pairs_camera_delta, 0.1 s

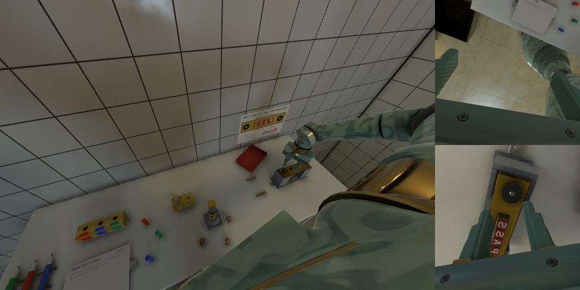R 351 102 704, 0 70 72, -76 -46 45, 36. L -550 67 -12, 0 71 71, 85 -37 37, 110. Base. Head -31 45. Camera 1489, 0 -70 -71

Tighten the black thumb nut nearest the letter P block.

R: position x=+48 y=-17 z=+10 rotation rx=-0.1 ry=-12.2 rz=-12.4 | L: position x=+1 y=+0 z=+0 | base forward=+0 left=+0 turn_left=+0.0
